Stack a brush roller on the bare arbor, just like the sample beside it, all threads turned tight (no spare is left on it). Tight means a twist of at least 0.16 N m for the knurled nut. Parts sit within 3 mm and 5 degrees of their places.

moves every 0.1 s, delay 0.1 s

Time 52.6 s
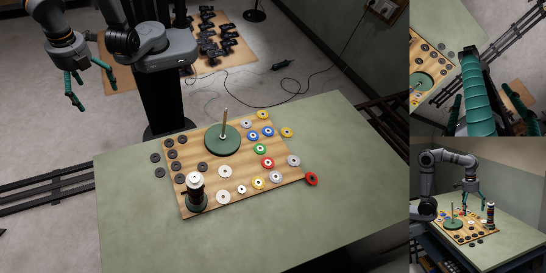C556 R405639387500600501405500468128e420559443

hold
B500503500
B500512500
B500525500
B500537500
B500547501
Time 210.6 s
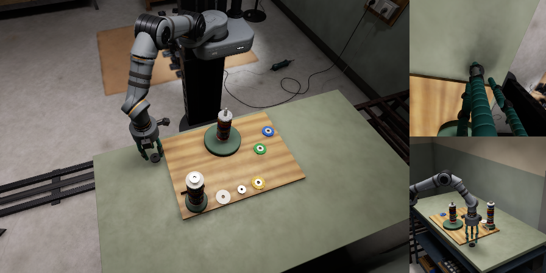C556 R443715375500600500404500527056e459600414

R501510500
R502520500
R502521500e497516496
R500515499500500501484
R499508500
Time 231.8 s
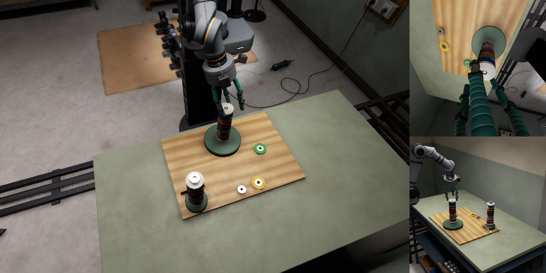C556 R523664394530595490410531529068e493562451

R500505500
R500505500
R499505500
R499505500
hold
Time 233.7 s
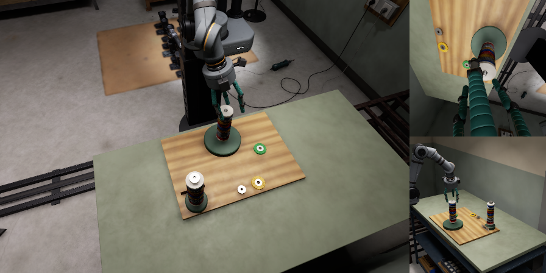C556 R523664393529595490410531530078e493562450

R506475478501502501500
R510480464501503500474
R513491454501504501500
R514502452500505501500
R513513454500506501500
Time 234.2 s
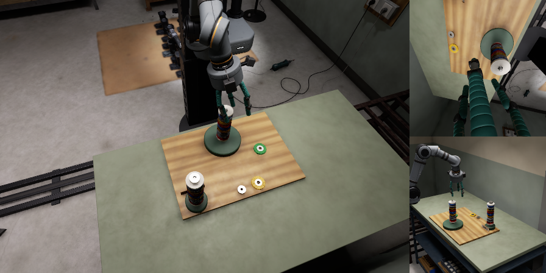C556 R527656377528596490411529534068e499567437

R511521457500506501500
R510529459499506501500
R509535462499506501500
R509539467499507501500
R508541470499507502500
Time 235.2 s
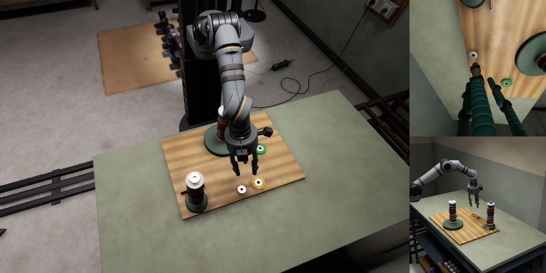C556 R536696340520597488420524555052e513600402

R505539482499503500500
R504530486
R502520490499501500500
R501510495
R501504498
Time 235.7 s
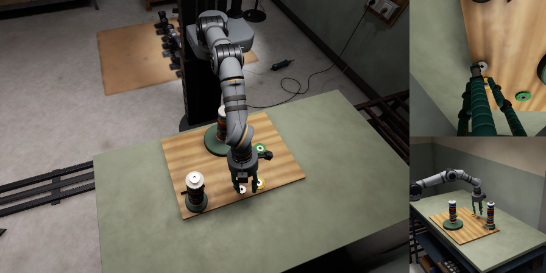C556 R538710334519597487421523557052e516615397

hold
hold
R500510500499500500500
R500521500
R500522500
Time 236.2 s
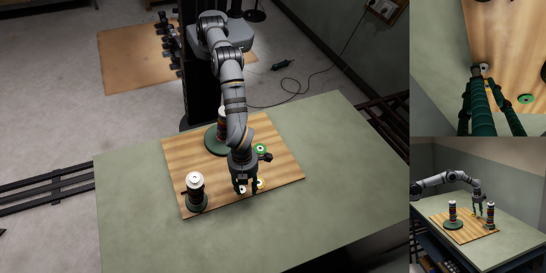C556 R538714334519597486421524557052e516617396

R499515499500501500482
R500508500
R500503500499500500500
hold
hold
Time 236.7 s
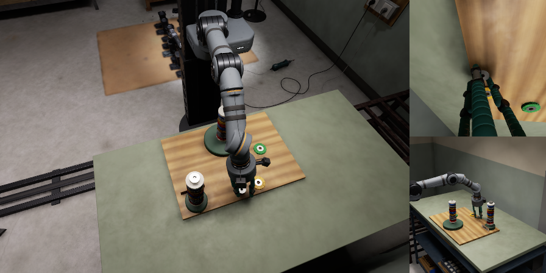C556 R538719333519597485422524557040e516620396

hold
hold
R500490500500500500505
R500478501
R498467509500499500500
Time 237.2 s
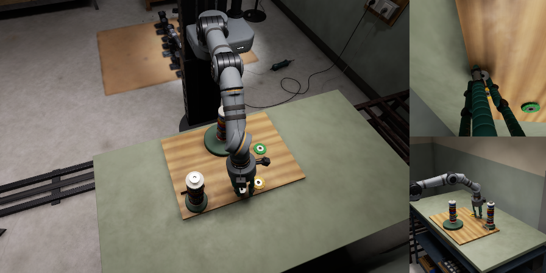C556 R538715333519597485422524557039e516616397

R495462518501498500500
R492461527501497500500e487456520
R490463533501496500500
R490464536501495500500
R491463536502495500500
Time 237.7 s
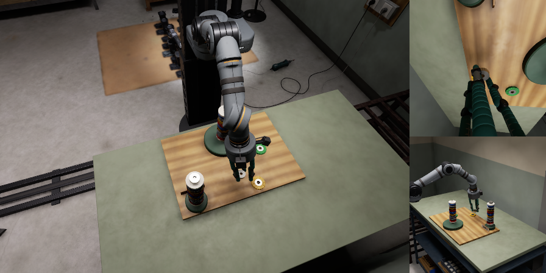C556 R534697346520597485419525553039e510592408

R491464536502495500500
R490464536502494500500
R490464536502494500500
R490464536502494500500
R491465536502494500500
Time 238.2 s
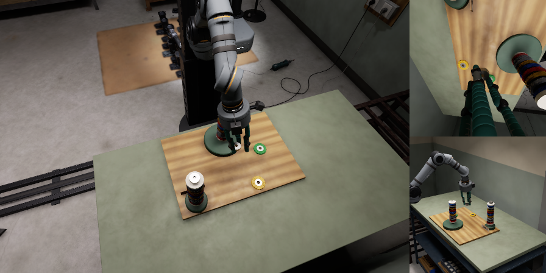C556 R529677365521597487414525545039e503574426

R490465536501494500500
R490466537501495500500
R490469539502496500500
R490478539502496500500
R490489536
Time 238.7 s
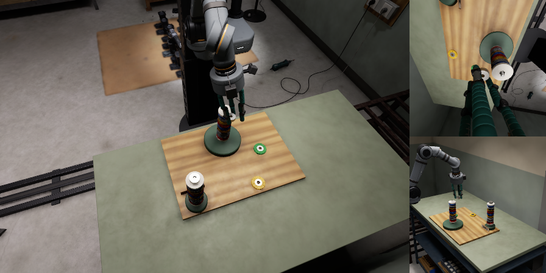C556 R523658387523597489410525536039e496563448

R493503524502498500500
R497512511
R499511502
hold
hold
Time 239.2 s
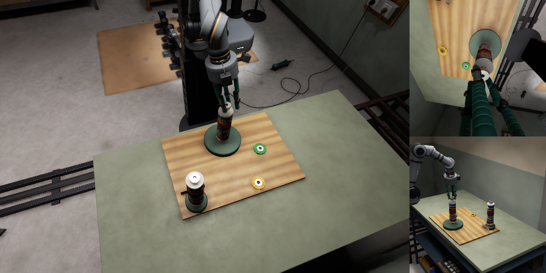C556 R522661393523597492409524535039e495562451

hold
hold
hold
hold
hold
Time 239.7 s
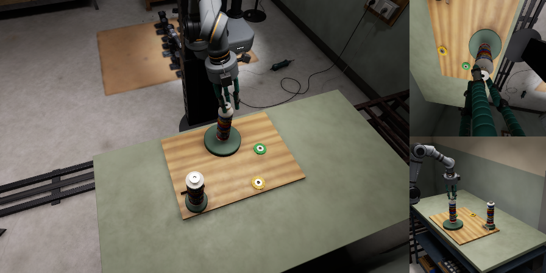C556 R522661394523597492409524535039e495562452

R500501501
R500503501499500501500
R500504501
R501505500500500500500
R500506500
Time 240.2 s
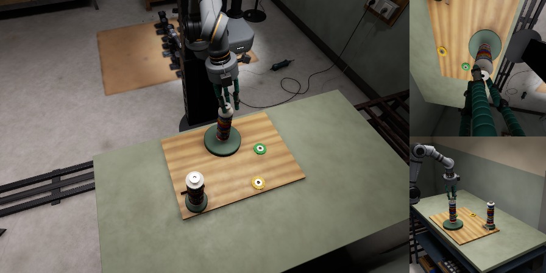C556 R522662394522597491409524535039e495562451

R499506500
R500504500
R500500500
hold
hold
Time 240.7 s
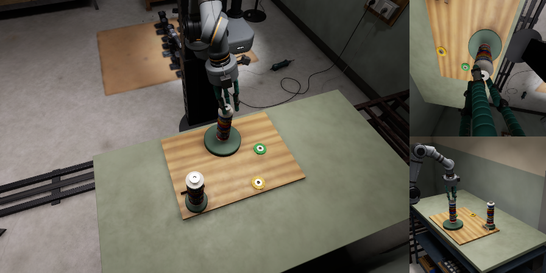C556 R522663394523597491409524535039e495562451

hold
hold
hold
R500500500500500500510
R500500500500500500508
hold
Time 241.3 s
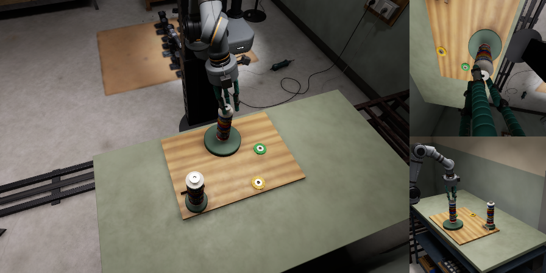C556 R522663394523597491409524535045e495562451

hold
R499500500500499501500
R498501500501496504500
R498501501502492506500
R497502502503489509500
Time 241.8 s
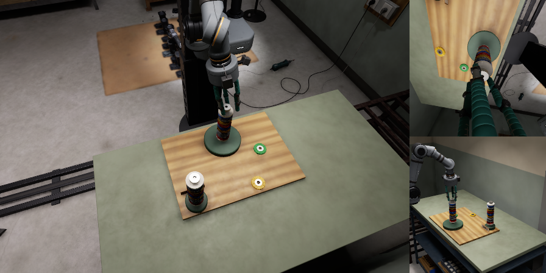C556 R521663394517598495405517527047e497562449

R496502502502488510500
R496501501502488510500
R496501501502489509500
R497501500501492507500
R499500500500495505480
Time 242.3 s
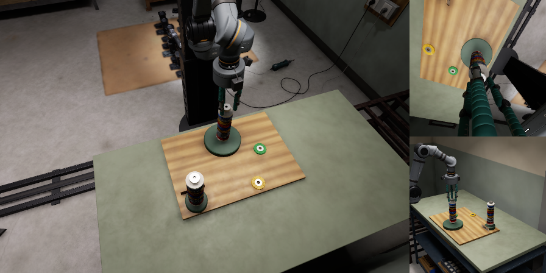C556 R519664395502600500400502510047e502563446

R499500500500497503500
R500501500
hold
hold
hold
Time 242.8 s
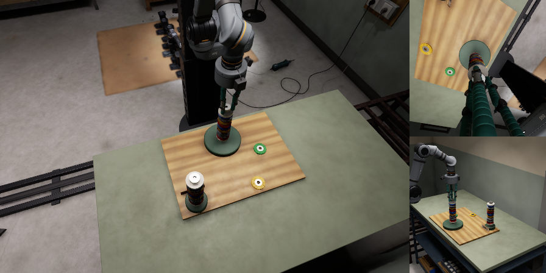C556 R519664395500600500400500507034e503563445

R500501499500500500493
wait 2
R500501499500520500500
R500501499500541499500
R500501499500548500500
R500501499500549500500
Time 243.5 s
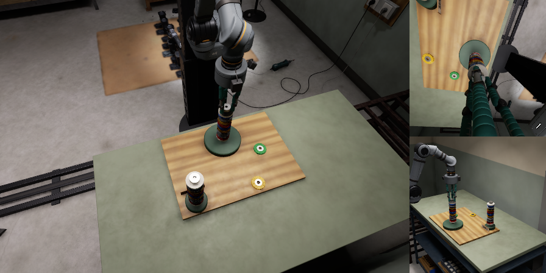C556 R519664395500600500415500552033e504563445

R500501499500549500500
R500501499500548500500
R500501499500548500500
R500501499500548500500
R500501499500548499500
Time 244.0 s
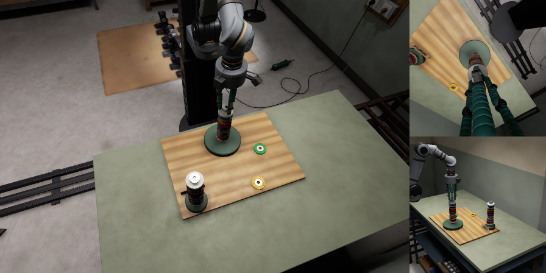C556 R519664395499600500481500598033e508563446

R500501499500548499500e502500500
R500500499500548500500
R500500499500548500500
R500500499500549500500
R500500499500549500500
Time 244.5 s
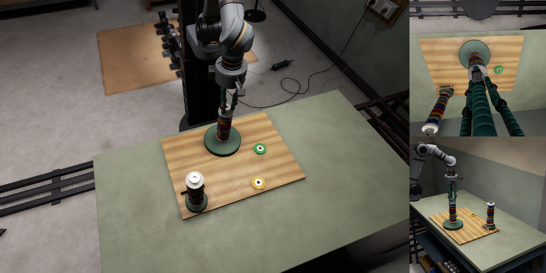C556 R519664395499600500566500575033e510562446

R500500499500548499500
R500500499500544499500
R500500499500528500500
R500500499500510500500
hold
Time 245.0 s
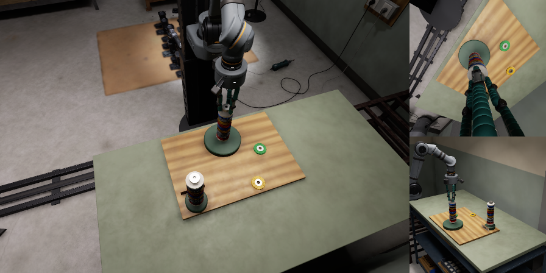C556 R519664395500600500599500513033e513562446

hold
R500500499500497500510
R500500499500492500508
R500500499500474500500
R500500500500457500500
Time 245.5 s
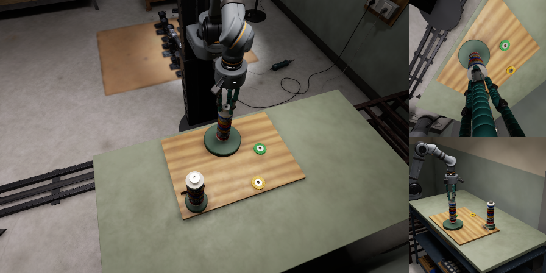C556 R519664395500600500595500531041e512562446

R499500501500449500500e489500499
R500500501500448500500
R500500500500448500500
R500500500500448500500
R500500500500448500500
